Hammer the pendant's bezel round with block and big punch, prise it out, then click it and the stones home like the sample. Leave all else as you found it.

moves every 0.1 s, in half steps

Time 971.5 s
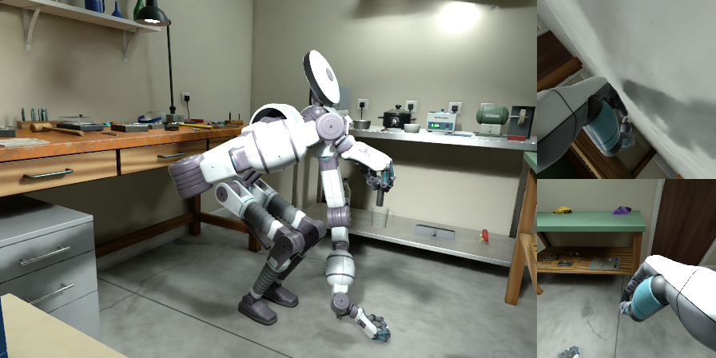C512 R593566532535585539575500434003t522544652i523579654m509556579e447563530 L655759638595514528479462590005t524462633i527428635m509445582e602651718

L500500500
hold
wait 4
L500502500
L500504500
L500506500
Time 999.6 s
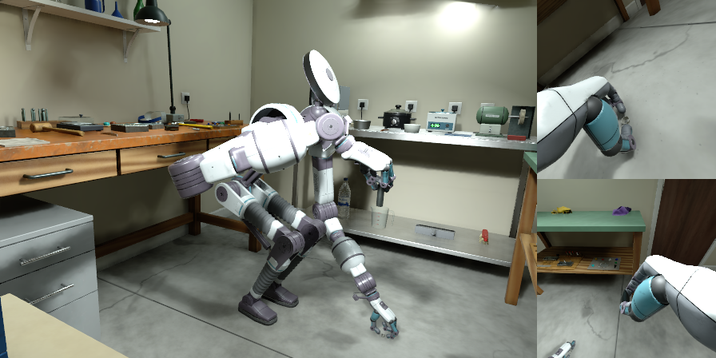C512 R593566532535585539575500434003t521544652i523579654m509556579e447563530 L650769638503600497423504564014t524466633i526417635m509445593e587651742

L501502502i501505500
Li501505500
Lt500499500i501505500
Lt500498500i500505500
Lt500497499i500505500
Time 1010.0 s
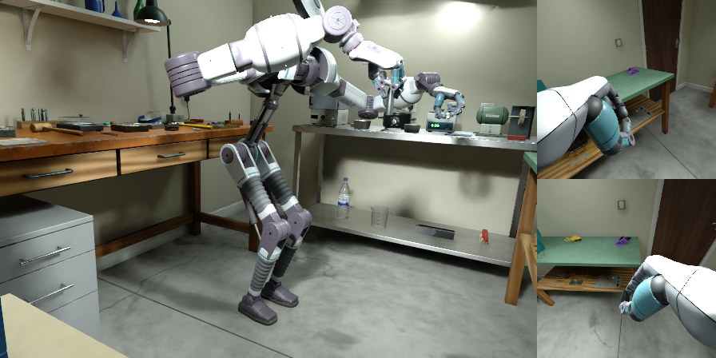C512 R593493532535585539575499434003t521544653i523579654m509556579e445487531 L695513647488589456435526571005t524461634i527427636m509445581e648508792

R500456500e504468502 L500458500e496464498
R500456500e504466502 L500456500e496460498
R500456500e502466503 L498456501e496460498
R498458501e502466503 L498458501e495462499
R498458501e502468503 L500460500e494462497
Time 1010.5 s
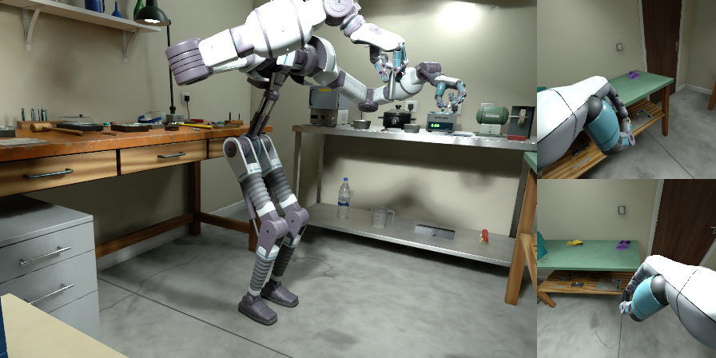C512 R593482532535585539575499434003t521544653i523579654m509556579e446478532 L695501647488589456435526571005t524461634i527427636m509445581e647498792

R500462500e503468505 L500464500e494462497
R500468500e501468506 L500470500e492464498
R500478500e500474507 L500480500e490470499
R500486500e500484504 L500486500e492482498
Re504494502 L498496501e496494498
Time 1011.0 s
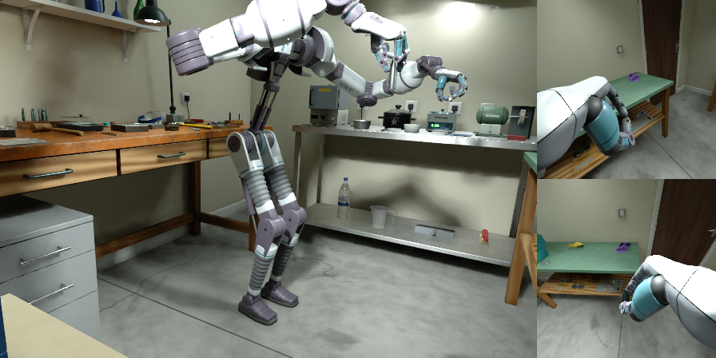C512 R593476532535585539575499434003t521544653i523579654m509556579e446471534 L695496647487589456435526571005t524461634i527427636m509445581e644490791

R500500500501500502500 L500502500503500501500e500504496
R500496500
hold
hold
hold
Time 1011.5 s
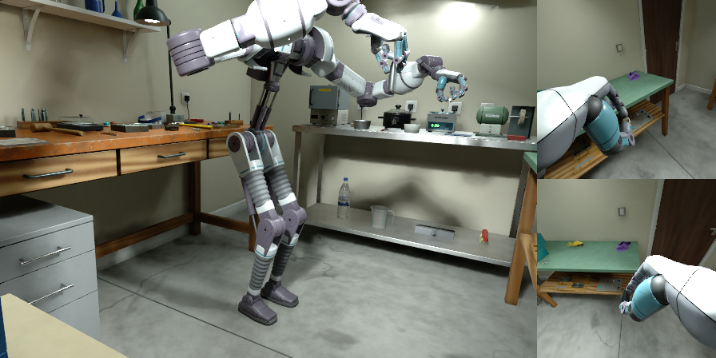C512 R593476532534585539575500434003t521544653i523579654m509556579e447471534 L695496647487589457434525571005t524461634i527427636m509445581e644490790

hold
B500500497
B500501494
B499502490
L498498501 B499503486
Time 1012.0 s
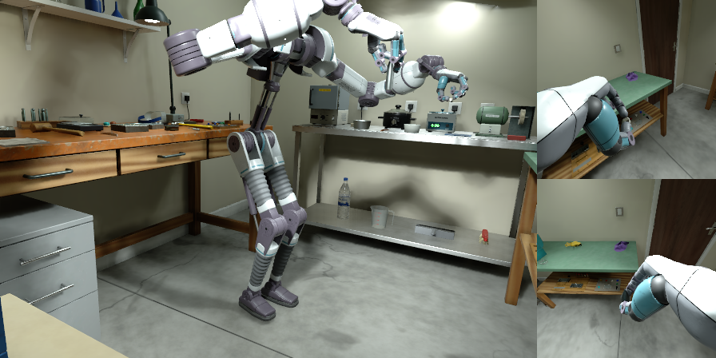C512 R590476531535585538573500432003t521544653i523579654m509556579e444471535 L695496644486589457436525573005t524461634i527427636m509445581e646490789

B499503482
B499504478
B499504474
B499505470
R500498500 B499506467
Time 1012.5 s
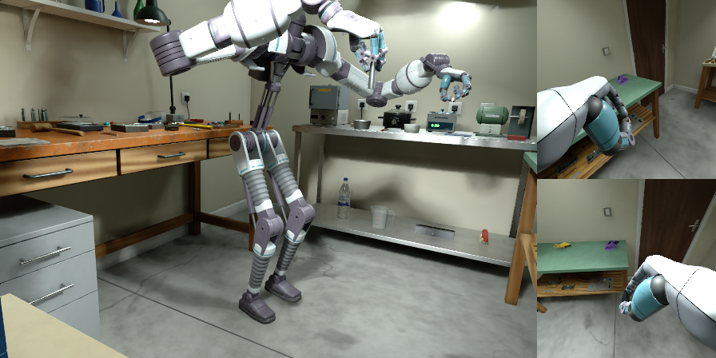C512 R575476526539585535566500425003t521544653i523579654m509556579e431471544 L690496629482589459443525579005t524461634i527427636m509445581e655490778

B499507463
B498507460
B498507456
B498508453
B498509450
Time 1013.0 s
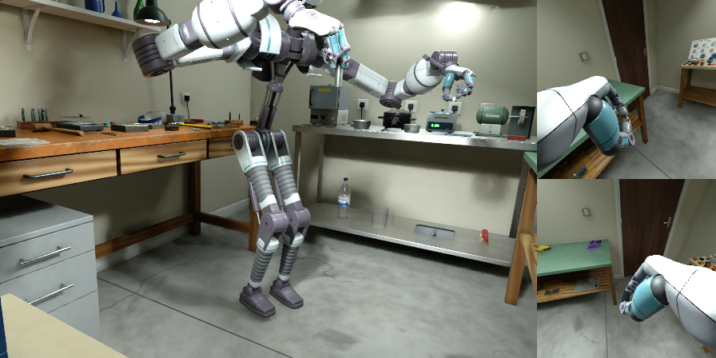C512 R549476522544585528553500415003t521544653i523579654m509556579e411471562 L679496604476589462457525587005t524461634i527427636m509445581e669490759

B498509447
Rt505526490 B498510443
B498511440
B497511438
B497511435
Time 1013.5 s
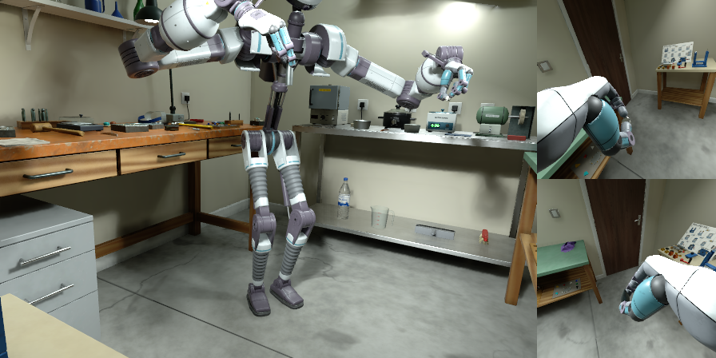C512 R513476523549585517533500406003t522544653i523579654m509556579e387471593 L658496574468589469477525594005t524461634i527427636m509445581e682490728

B498511432
B498512430
B497513428
B497513426
B497513423
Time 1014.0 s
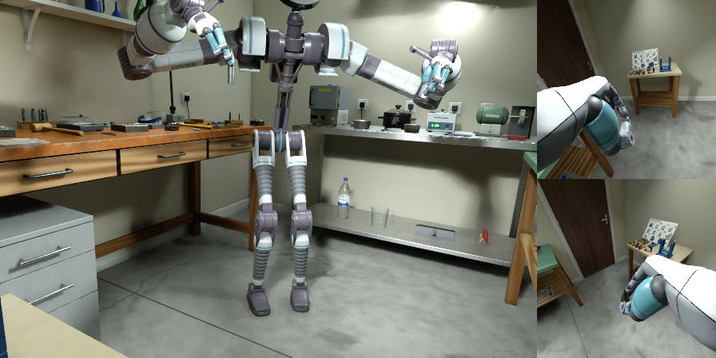C512 R470476536552585503506500400003t522544653i523579654m509556579e369471636 L624496546460589479504525597005t524461634i527427636m509445581e689490687

B497514422
B497514420
B498514419
B498515417
B497515416
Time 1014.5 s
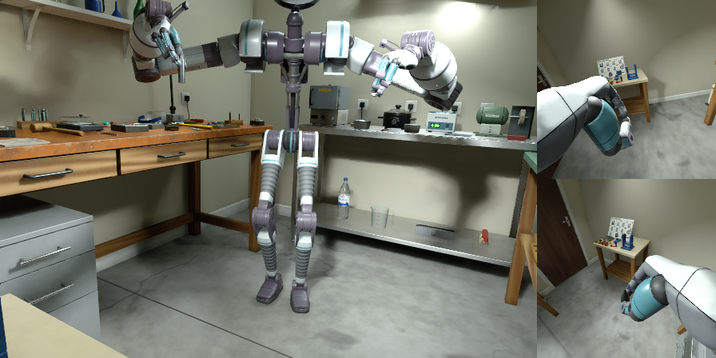C512 R428476563551585487475500403003t522544653i523579654m509556579e362471689 L577496525456589492533525591005t524461634i527427636m509445581e683490641

Li501504498 B497515415
Li501504497 B497515414
Lt500496498i501505497m500499499 B497515413
Lt500495498m500499498 B497515413
Lt501493497i501505497 B497515413
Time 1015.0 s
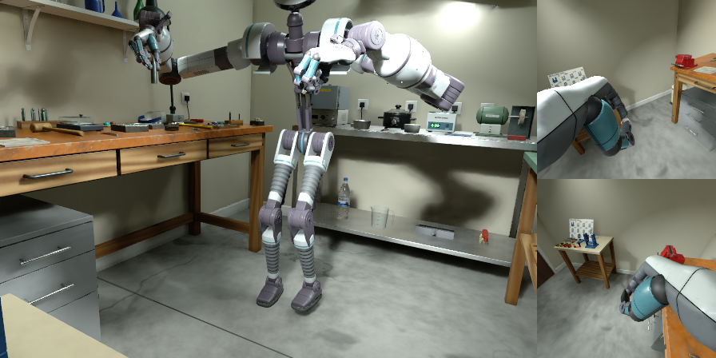C512 R395476605544585471445500416003t522544653i523579654m509556579e373471745 L524496521456589507561525575005t524462634i527428635m509444580e661490596

Li501506497 B497515413
Lt501492497m500500499 B497515412
B497515413
B497515413
B497515414
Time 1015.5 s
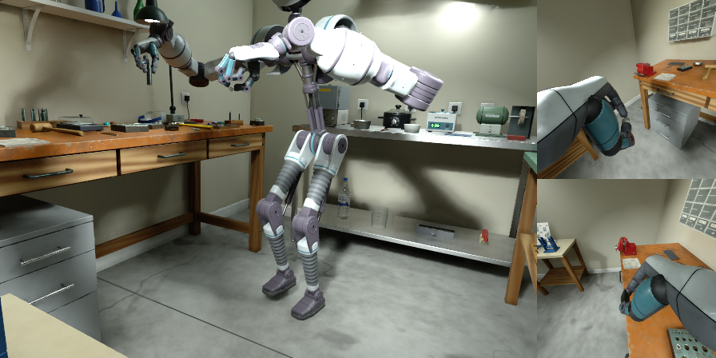C512 R377476655532585458421500439003t522544653i523579654m509556579e403471795 L471496534460589521582525551005t524462634i527428635m509444579e626490560

B497515414
B497515416
B497515417
B497515418
B497514419
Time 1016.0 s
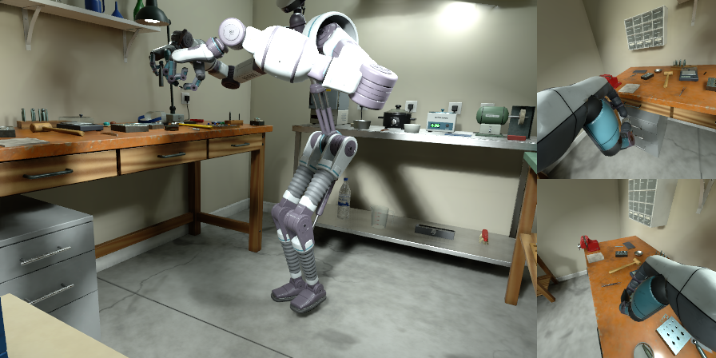C512 R377476706517585451406500467003t522544653i523579654m509556579e445471831 L428496561469589532594525523005t524462634i527428635m509444579e582490538

B497514421
B497513423
B498513424
B498513426
B497513429
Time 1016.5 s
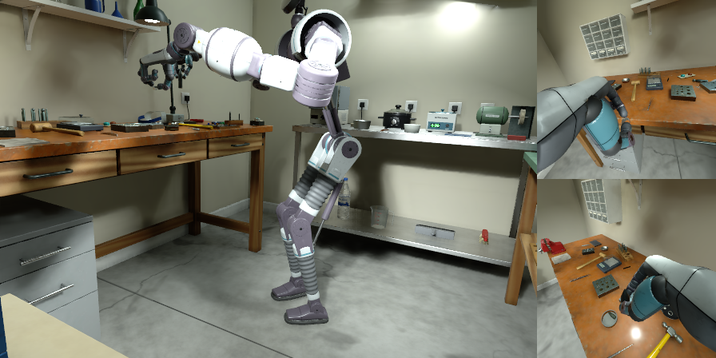C512 R390476751502585448400500495003t522544653i523579654m509556579e492471851 L398496598479589540597525495005t524462634i527428635m509444579e538490531

B497512432
B498511434
B498511436
B498511439
B498510442
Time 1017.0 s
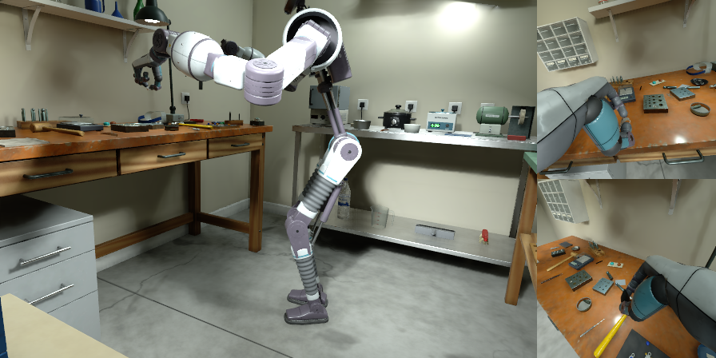C512 R411476785490585449402500520003t522544653i523579654m509556579e535471857 L381496634489589544593525471005t524462634i527428635m509444579e500490535

B498509445
B498509448
B498509451
Li501505498 B498508454
Lt500495497i500503499 B498507458
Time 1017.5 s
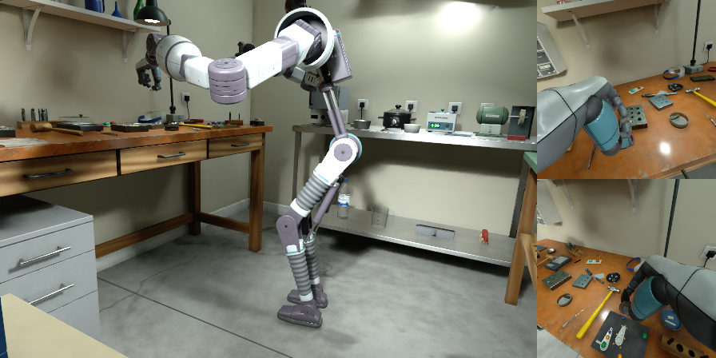C512 R432476806480585452407500538003t522544653i523579654m509556579e569471854 L375496664498589545585525455005t524462634i527428635m509444579e472490545

Lt500495498i500502499 B498506462
Lt500496498m500500501 B498506465
B499506469
Lm500501502 B499505473
B499504476
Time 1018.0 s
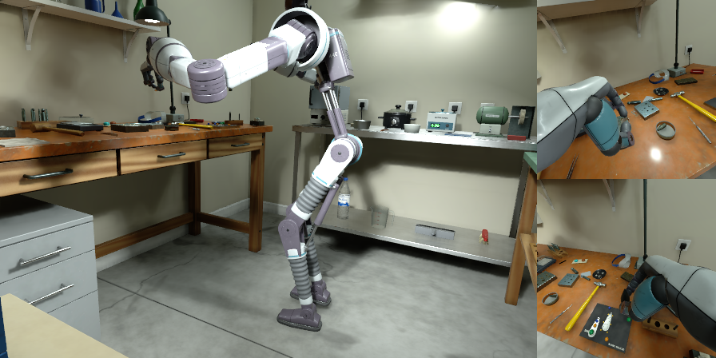C512 R448476818475585454413500549003t522544653i523579654m509556579e590471849 L373496683503589545579525445005t524461634i527427635m509445580e455490554

B499503480
B499503484
B499502488
B500501492
B500501496
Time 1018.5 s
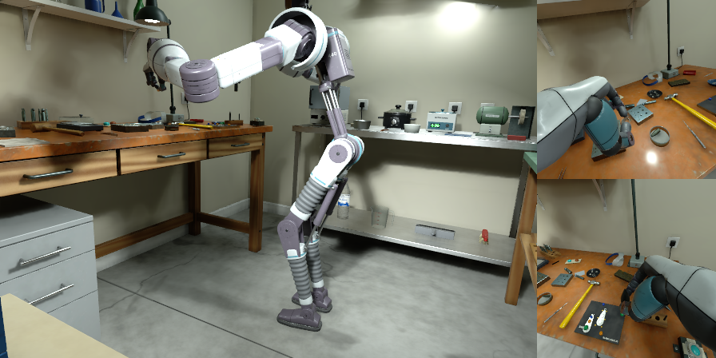C512 R455476822472585456415500553003t522544653i523579654m509556579e600471845 L374496691505589545577525441005t524461634i527427635m509445581e448490559

hold
hold
hold
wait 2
E499498
E493481
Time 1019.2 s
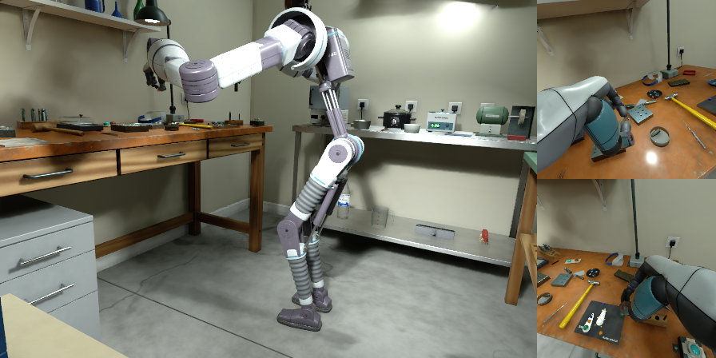C512 R455476822472585456415500553003t522544653i523579654m509556579e600471845 L374496692505589545577525441005t524461634i527427635m509445581e448490559

E483453
Rt503526490 E474424
E470411
E473421
E483449
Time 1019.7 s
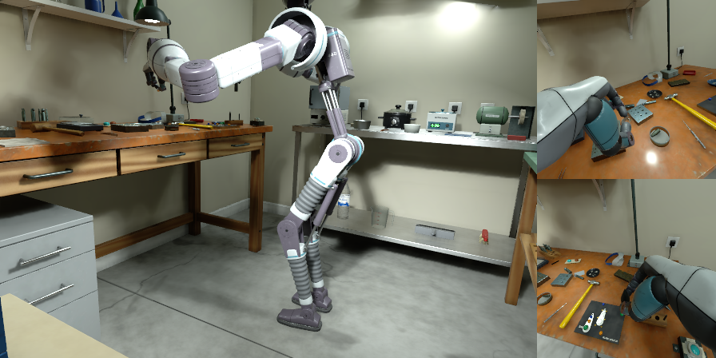C512 R455476822472585456415500553003t521544653i523579654m509556579e600471845 L374496692505589545577525441005t524461634i527427635m509445581e448490559

hold
hold
hold
hold
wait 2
L493506499496498500500
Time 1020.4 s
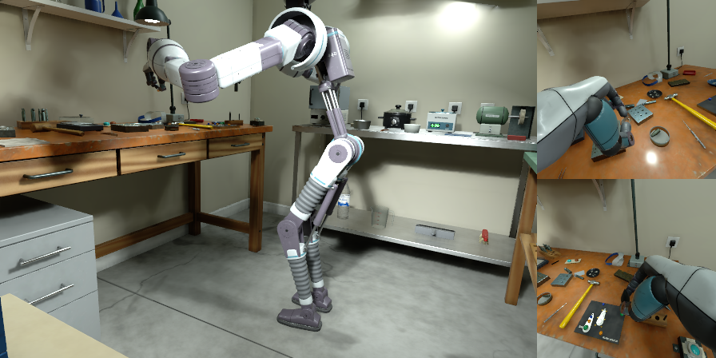C512 R455476822472585456415500553003t521544653i523579654m509556579e600471845 L374496692505589545577525441005t524461634i527427635m509445581e448490559

L485514497491496500500
L473524497485494501500
L461534496479492503500
L450544496472490504500t501496498
L443550495469486506500
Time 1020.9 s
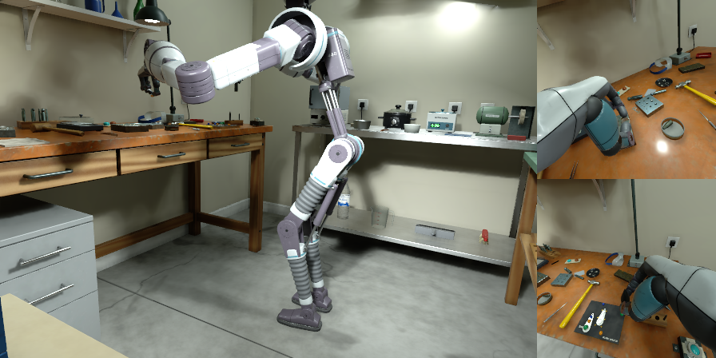C512 R455476822472585456415500553003t521544653i523579654m509556579e600471845 L365504690502595530580517442005t524461634i527427635m509445581e443491565

L443554495466486505500t501495498i501504499m500499499
L446556493468488504500t501494498i501505498m500499498
L456560495473490505500t501493497i501506497
L466562496480492504500
L480560497488494502500
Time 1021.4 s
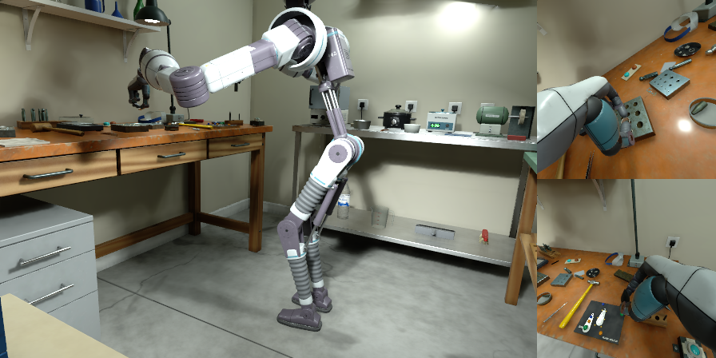C512 R455476822473585456415500553003t521544653i523579654m509556579e600471845 L351520687497600505585505448005t524461634i527427635m509444579e436495577

L490552499
L497540499t501494497
L500526500499500503500t501496498i501503498
L502514499t501497499i501503499m500500501
hold
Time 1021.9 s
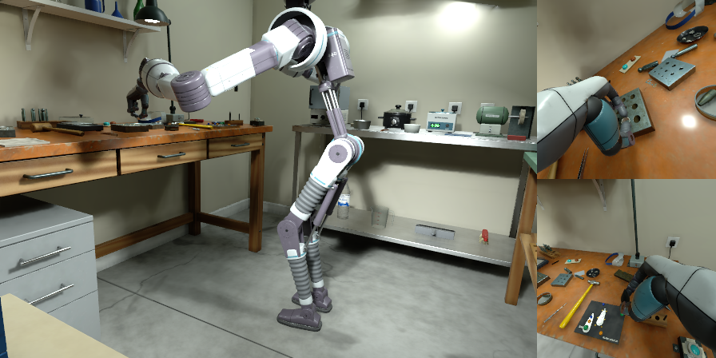C512 R455476822472585456415500553003t521544653i523579654m509556579e600471845 L350529687496600502586505449005t525461634i527427635m509444579e437498578

L500500500m500501502
hold
hold
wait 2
L499504507
L499510514
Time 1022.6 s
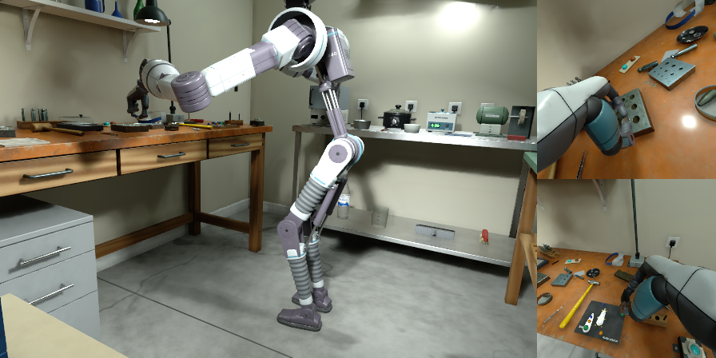C512 R455476822472585456415500553003t521544653i523579654m509556579e600471845 L350530688496600502586505449005t525461634i527427635m509445581e437499579

L497518520
L495524521
L497524515
L499520507
L500514500
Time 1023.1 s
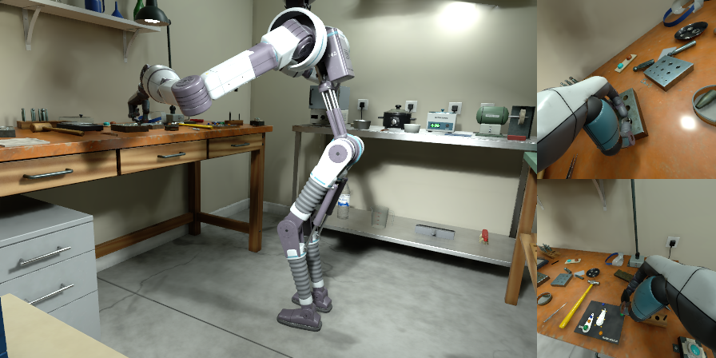C512 R455476822472585456415500553003t521544653i523579654m509556579e600471845 L349536692496600502586505449005t525461634i527427635m509445581e437502583

L502512499
L502508499
L500506500
hold
hold
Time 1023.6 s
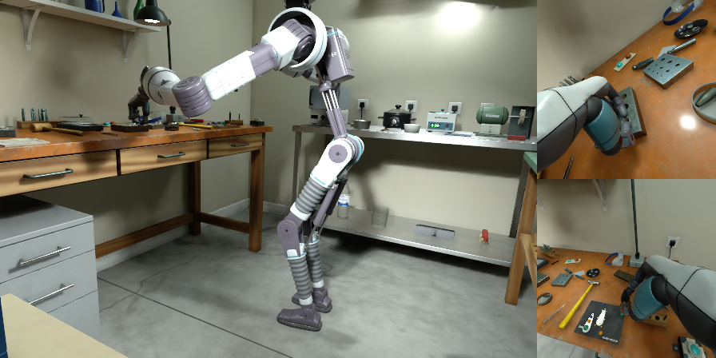C512 R455476822472585456415500553003t521544653i523579654m509556579e600471845 L349537692496600502586505449004t525461634i527427636m509445581e437503583

hold
Lt500498499i500501499
Lt500501500i500501500
Li500499500
hold
Lt500502500i500498500
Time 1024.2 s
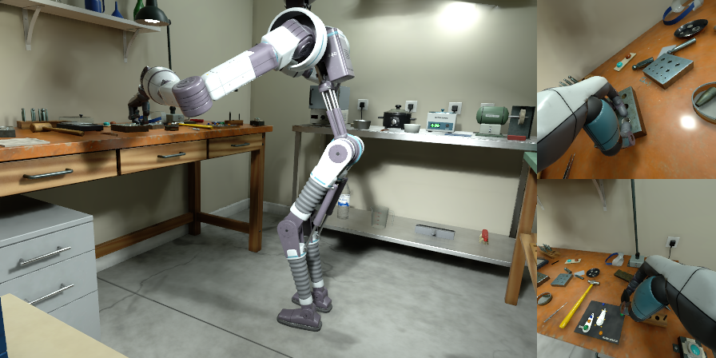C512 R455476822472585456415500553003t521544653i523579654m509556579e600471845 L349537691496600502586505449005t525462633i527426636m509445581e437503583

Li500498500
Lt500506500i499495500m500500501
Lt500506500i499494500m500501506
Lm500500507
Lt499503500m500500507
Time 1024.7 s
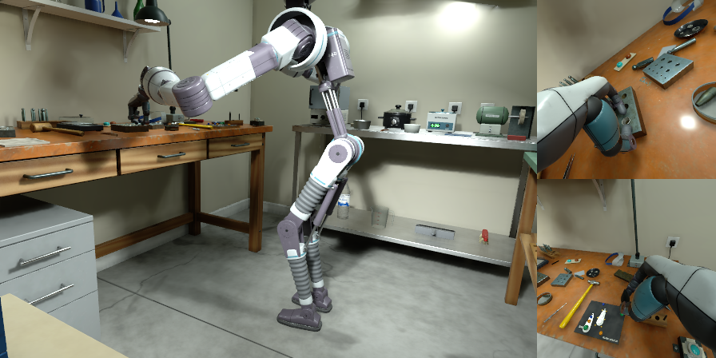C512 R455476822472585456415500553003t521544653i523579654m509556579e600471845 L349537691496600502586505449014t525468633i526420636m509446586e437503583

Lt499501500m500500506
hold
Lt500499500
Lt500498500
Lt500498500
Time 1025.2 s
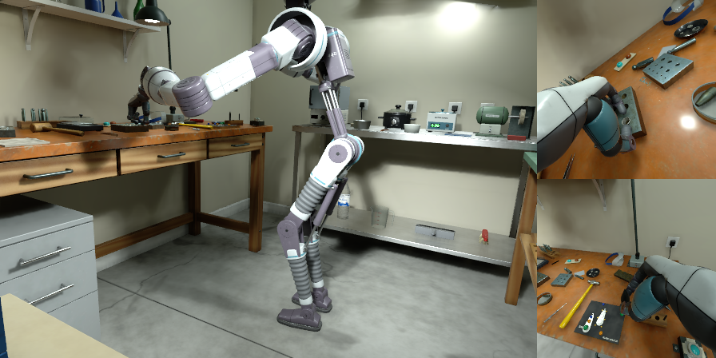C512 R455476822472585456415500553003t521544653i523579654m509556579e600471845 L349537691496600502586505449014t524467633i526419636m509446592e437503583

hold
L500498500
L500494500
L500482500t500499500
L501470497t500498500e492482498
L501458497e487478498
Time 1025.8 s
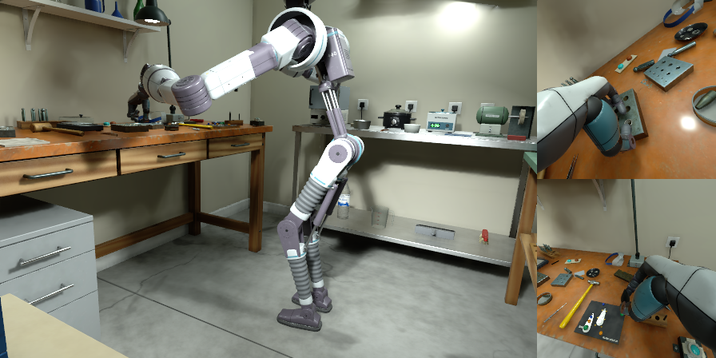C512 R455476822472585456415500553003t521544653i523579654m509556579e600471845 L349534691496600502586505449013t524466633i526419636m509446592e436501582

L500448500
L501450502
L498458501
L500476500
hold
